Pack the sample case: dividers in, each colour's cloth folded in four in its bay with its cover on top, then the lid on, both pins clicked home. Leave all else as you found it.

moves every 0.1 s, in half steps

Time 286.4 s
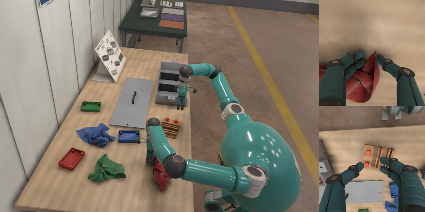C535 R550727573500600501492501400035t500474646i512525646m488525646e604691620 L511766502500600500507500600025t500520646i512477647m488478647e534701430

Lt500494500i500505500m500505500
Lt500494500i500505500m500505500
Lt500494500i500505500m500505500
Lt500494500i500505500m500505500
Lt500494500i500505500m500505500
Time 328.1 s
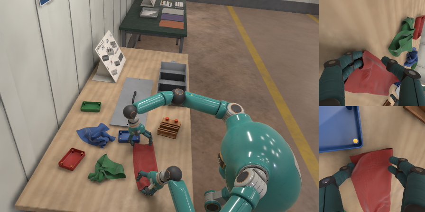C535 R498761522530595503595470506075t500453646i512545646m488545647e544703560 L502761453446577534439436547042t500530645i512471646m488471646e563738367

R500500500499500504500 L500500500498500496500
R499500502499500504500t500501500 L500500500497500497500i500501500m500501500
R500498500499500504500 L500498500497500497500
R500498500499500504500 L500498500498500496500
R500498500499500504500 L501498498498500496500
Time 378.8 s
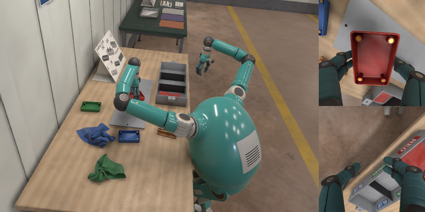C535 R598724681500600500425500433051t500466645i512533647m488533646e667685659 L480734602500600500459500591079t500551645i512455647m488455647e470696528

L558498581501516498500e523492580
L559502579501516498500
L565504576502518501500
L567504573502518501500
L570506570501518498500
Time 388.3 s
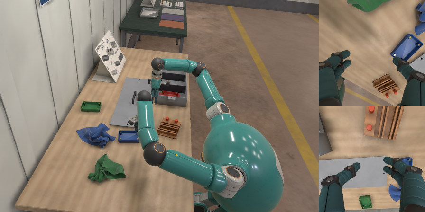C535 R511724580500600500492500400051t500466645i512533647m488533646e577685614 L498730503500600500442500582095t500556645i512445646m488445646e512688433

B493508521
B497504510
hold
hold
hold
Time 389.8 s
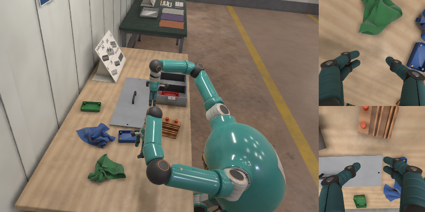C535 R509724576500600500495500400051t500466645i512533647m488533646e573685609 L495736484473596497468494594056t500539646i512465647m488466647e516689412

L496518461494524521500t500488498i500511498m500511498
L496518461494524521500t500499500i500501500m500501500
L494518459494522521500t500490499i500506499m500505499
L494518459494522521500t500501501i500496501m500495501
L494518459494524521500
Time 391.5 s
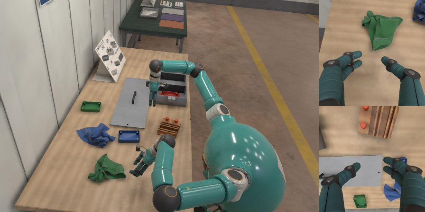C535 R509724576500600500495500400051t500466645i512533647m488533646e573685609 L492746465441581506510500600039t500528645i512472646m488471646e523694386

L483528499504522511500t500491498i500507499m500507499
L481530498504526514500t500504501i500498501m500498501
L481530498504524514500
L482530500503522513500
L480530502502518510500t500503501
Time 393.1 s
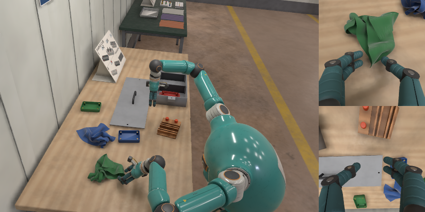C535 R509724576500600500495500400051t500466645i512533647m488533646e573685609 L479763468435571526537500593040t500529646i512472647m488472646e525707378

hold
Lt500495500i500505500m500505500
Lt500495500i500505500m500505500
Lt500495500i500505500m500505500
Lt500495500i500505500m500505500
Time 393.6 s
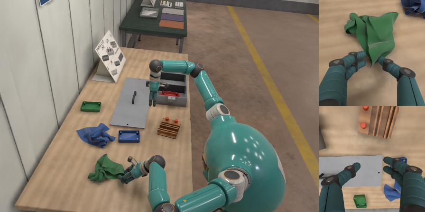C535 R509724576500600500495500400051t500466645i512533647m488533646e573685609 L479763467435571526537500593024t500521646i512480647m488480646e525707378

Lt500495500i500505500m500505500
Lt500495500i500505500m500505500
Lt500495500i500505500m500505500
Lt500495500i500505500m500505500
Lt500495500i500505500m500505500
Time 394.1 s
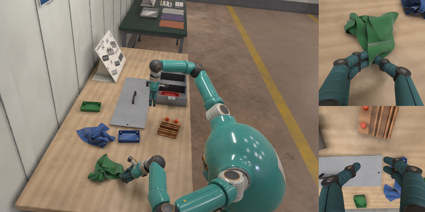C535 R509724576500600500495500400051t500466645i512533647m488533646e573685609 L479763467435571526537500593009t500513646i512487647m488487647e525707378

Lt500495500i500505500m500505500
Lt500495500i500505500m500505500
Lt500495500i500505500m500505500
Lt500495500i500505500m500505500
Lt500495500i500505500m500505500
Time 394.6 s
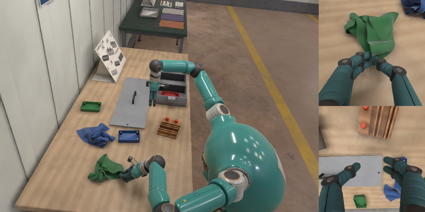C535 R509724576500600500495500400051t500466645i512533647m488533646e573685609 L479763467435571526537500593000t500507646i512493647m488494647e525707378

Lt500494500i500506500m500506500
Lt500496499i500504499m500504499
Lt500486493i500512494m500511495
Lt500475485i500521489m500519490
Lt500468479i500527485m500524486
hold
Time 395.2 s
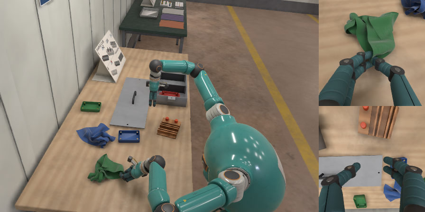C535 R509724576500600500495500400051t500466645i512533647m488533646e573685609 L479763467435571526537500593000t500504646i512495647m488499646e525707378

Lt500471480
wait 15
R500500500500498500500 L500494500
R500500497499496502500 L500484500501498498500
R501500496497494503500 L499472502502496494500
R502500494496492505500 L496460502502494491500
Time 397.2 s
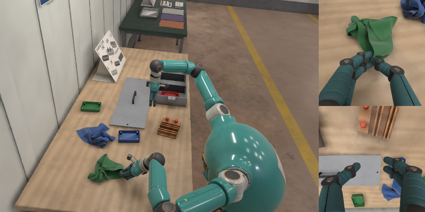C535 R509724575498600499498499400051t500466645i512533647m488533646e574685610 L478758468436573526535498594000t500503646i512495647m488499646e525705378

R501500493496488505500 L496444502504492488500
R500500490495486506500 L497432503507488485500
R500500487494484508500 L500432503510482485500e504460508
R502500488492482509500 L502438501514478486500e505466507
R502500488492482509500 L502444501519478487500e507474501
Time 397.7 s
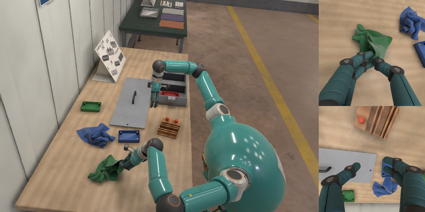C535 R509724572492599492513493401051t500466645i512533647m488533646e576686611 L478741468442578524519484597000t500503645i512495647m488499646e526696379

R500500487492482509500 L503450500521478486500
R501500486494480508500 L504454498520476488500
R503500487494480508500 L504458498520476488500
R500500487492482509500 L504460501520476488500
R500500487492482509500 L504460501519476490500
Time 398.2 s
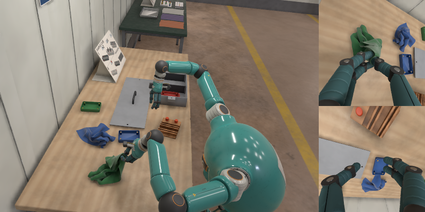C535 R509724568486598484532489406051t500466645i512533647m488533646e580688613 L480729468446579527495464593000t500503645i512495647m488500645e528692379

R500500487492482509500 L506462499520478491500t500472481
R500500487492480509500 L506464499522478489500
R501502486494480508500 L506464499522476489500
R500502487494482508500 L504464498519476490500
R500500487492482509500 L504464498520478488500
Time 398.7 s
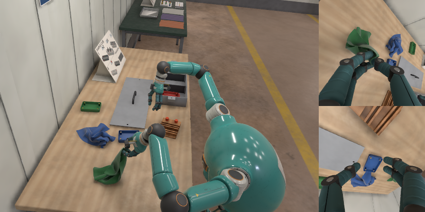C535 R509724564482595475549487414051t500466645i512533647m488533646e583689614 L481719468447579531471449581000t500503645i512495647m488501645e529689378

R500500487491482508500 L506464499522478489500
R499502486491482508500 L507466501522478489500
R500502484492482509500 L507466501521478486500m500518489
R500500484492482509500 L506466499521478486500e508488496
R498500483490482510500 L507464501521480486500e511486493
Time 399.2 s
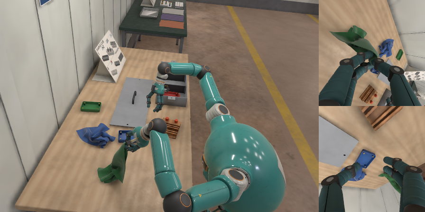C535 R509725560479591464565485425051t500466645i512533647m488533646e585691615 L483709468449578536449439561000t500502645i512495647m488502645e531687377

R497502485490482510500 L508466499521480486500
R497502485491482508500 L508466499521480486500
R497502482491482508500 L506466499521480486500
R496502479490484510500 L506466499523480485500
R497504482490484510500 L506468499523482485500
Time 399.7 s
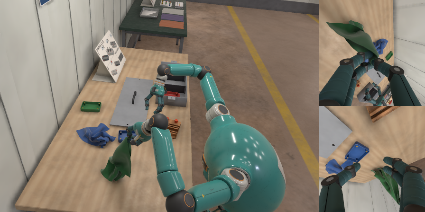C535 R508725554479585452577485438051t500466645i512533647m488533646e586692615 L485700468452577543431437536000t500502645i512495648m488503644e533684376

R497504482490484510500 L506468499523482485500
R494504479490484510500 L507466501523482485500
R495504478490482510500 L509466502523482485500
R495504478487484510500 L507468501521482484500
R493504477487484510500 L508468499521484484500
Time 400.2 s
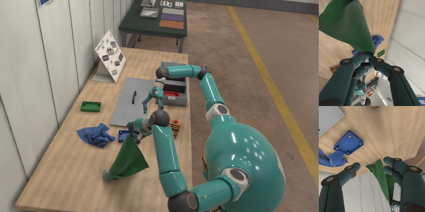C535 R507726548479577440587487453051t500466645i512533647m488533646e586692615 L487690468455573551418443510000t500502645i512495648m488503644e535683375

R493504477487484510500 L508468499524484483500
R492504475488484508500 L507468501524484483500
R492504475488486508500 L507470501524484483500
R489506476487486510500 L507470501524484483500
R490508474487486510500 L508470499524484483500
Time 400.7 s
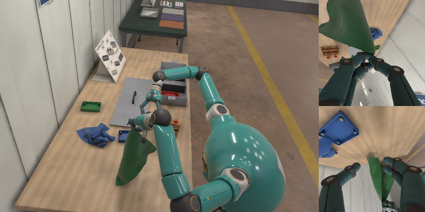C535 R504727541483568429594490468051t500466645i512533647m488533646e583692615 L490682469458568560411458485000t500502645i512495648m488503644e537682373

R490506474485486509500 L508468499523484485500
R490506474485486509500 L510468500524484483500e512492492
R490506474485486509500 L509468502524484483500e512492492
R491506472485486509500 L507468501524484483500e511494493
R490504474487486510500e478498492 L507470501524484483500
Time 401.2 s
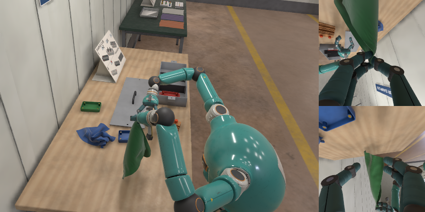C535 R502729534488556418598494482051t500466645i512533647m488533646e577693614 L492673469458560568410478464000t500502645i512494648m488503644e539681371

R490504474487486510500 L507472501523486485500
R492504475488488508500 L507474501520486488500
R492506481491490505500 L506478499516488490500
R496504486492492504500 L504484501513492490500
R498502490495494503500e490510500 L503488500508496494500
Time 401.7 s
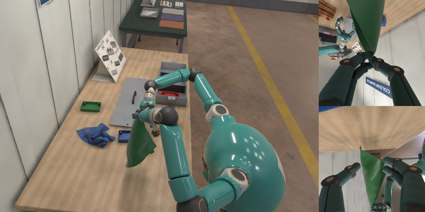C535 R500730528494548412600499492051t500466645i512533647m488533646e571693612 L494667469457553573412494452000t500502645i512494648m488503644e541680370

R498500496497498503500e494510501 L503494500505496497500
R498502499e499508502
L500500500
R500500500
hold
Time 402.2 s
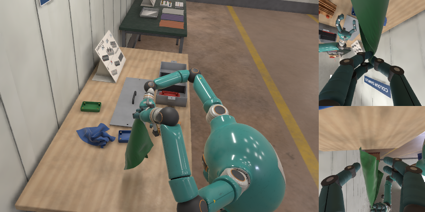C535 R500730528493547412600500493051t500466645i512533647m488533646e571695612 L494666469456552573413496451000t500502645i512494648m488503644e542680370

hold
hold
hold
hold
hold
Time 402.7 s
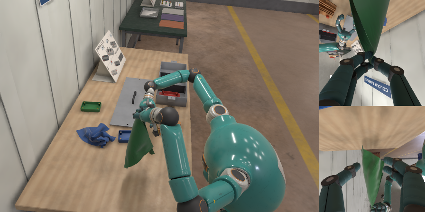C535 R500730528493547412600500493051t500466645i512533647m488533646e571695612 L494666469456553573413496451000t500502645i512494648m488503644e542680370

hold
hold
hold
hold
hold
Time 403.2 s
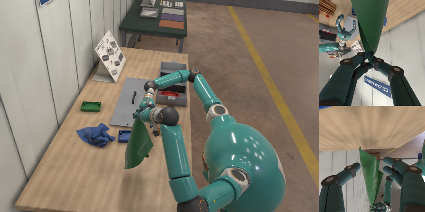C535 R500730528493547412600500493051t500466645i512533647m488533646e571695612 L494666469456553573413496451000t500502645i512494648m488503644e542680370

hold
hold
hold
hold
hold
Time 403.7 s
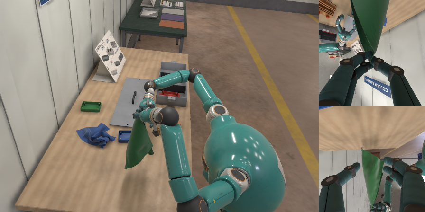C535 R500730528493547412600500493051t500466645i512533647m488533646e571695612 L494666469456553573413496451000t500502645i512494648m488503644e542680370

hold
hold
hold
hold
hold
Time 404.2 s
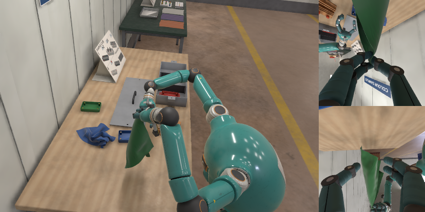C535 R500730528493547412600500493051t500466645i512533647m488533646e571695612 L494666469456553573413496451000t500502645i512494648m488503644e542680370

hold
hold
hold
hold
hold
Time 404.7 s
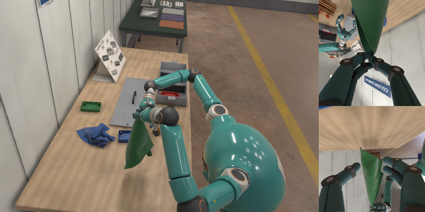C535 R500730528493547412600500493051t500466645i512533647m488533646e571695612 L494666469456553573413496451000t500502645i512494648m488503644e542680370

hold
hold
hold
hold
hold
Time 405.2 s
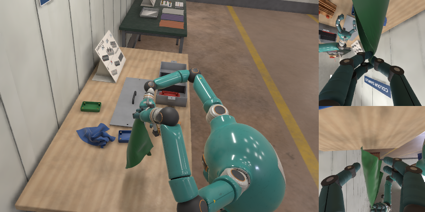C535 R500730528493547412600500493051t500466645i512533647m488533646e571695612 L494666469456553573413496451000t500502645i512494648m488503644e542680370

hold
hold
hold
hold
hold
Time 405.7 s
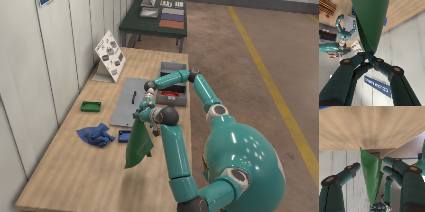C535 R500730528493547412600500493051t500466645i512533647m488533646e571695612 L494666469456553573413496451000t500502645i512494648m488503644e542680370

hold
hold
hold
hold
hold
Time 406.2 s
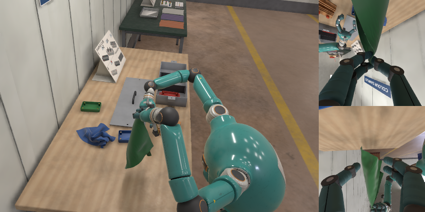C535 R500730528493547412600500493051t500466645i512533647m488533646e571695612 L494666469456553573413496451000t500502645i512494648m488503644e542680370

hold
hold
Rt500501500i500498500m500499500
R500500497t500503500m500498500 L500500500500498500500
R501500493500502500500t500509499i500493499m500493499 L497500500500494500500
R502500491t500502500i500498500m500498500 L497500500500492500500
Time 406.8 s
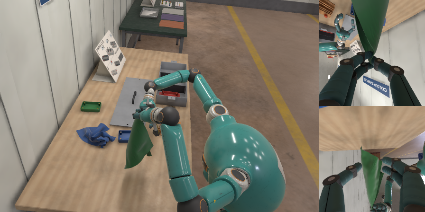C535 R500730527493547412600500492042t500471645i512529646m488530646e571695612 L493666469454552572415496448000t500502645i512494648m488503644e542680370

R500498490499504502500t500508498i500493499m500494499e500510503 L499500502498492499500
R500498487497506500500t500497501i500502501m500501501 L497500500500488500500
R503502484498508499500 L496500502500484500500
R501498480500508500500i500503500 L494500501500482500500
R500498477499508502500t500498500 L493500502500480500500
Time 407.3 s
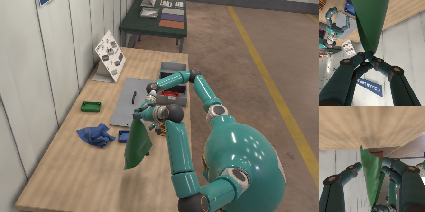C535 R500729522487546412599500486044t500469646i512530647m488530647e571696612 L492666469445553564422495437000t500502645i512494648m488502644e542677371

R502500476497510500500 L492500504500478500500
R503500474498512499500e503506503 L492500504500476500500
R501498473499512502500e500510503 L493500502501476498500
R501498473499510502500e494512501 L492500501501474498500
R503498471497510500500e496504499 L490498502500474500500
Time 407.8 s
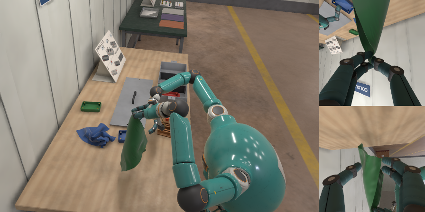C535 R500729515478545413597501476045t500468645i512530646m488530647e571698613 L489666470431553550439496421000t500502645i512494648m488502644e541673375

R503498471497512500500 L492500504500474500500
R503498471500512500500 L493500502500474500500
R501500473500512500500 L493498502500476500500
R500500474497510500500 L492500504500478500500
R500498477499510502500 L492500504500478500500e489488527
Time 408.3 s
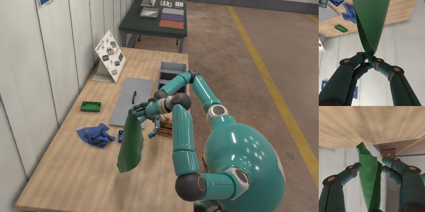C535 R501728507469543415594500466045t500468645i512530646m488530647e569697612 L487666470422553533459496409000t500502645i512494648m488502645e539668382

R501498480500508500500 L493500502500480500500e484494526
R501498483500506500500 L494500501500484500500
R501500486500506500500 L494500501500486500500
R502500488497506500500 L496500502500490500500
R500500490 L497500503500492500500
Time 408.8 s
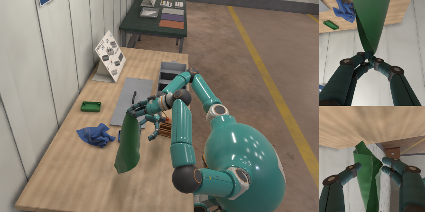C535 R501728503464542417592500460045t500468645i512530646m488530647e567695610 L486666470418553522471495404000t500502645i512494648m488502645e537666388

R501500493500502500500 L497500500500494500500
Le492506506
L500500500
hold
R500500500
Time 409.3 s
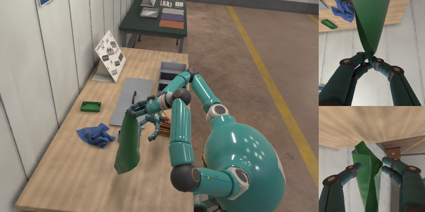C535 R501728502463542417592500460045t500468645i512530646m488530647e567694610 L485666470418553521473495404000t500502645i512494648m488502645e536667389

hold
hold
hold
hold
hold
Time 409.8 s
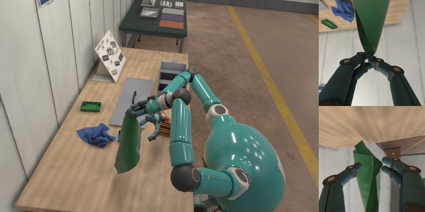C535 R501728502463542417591500460045t500468645i512530646m488530647e567694610 L485666470418553521473495404000t500502645i512494648m488502645e536667389

hold
hold
R498500496t500502500i500498500m500497500
R496498489t500505500i500496500m500494500
R496498479i500496500
R494496472t500505500i500496500m500495500
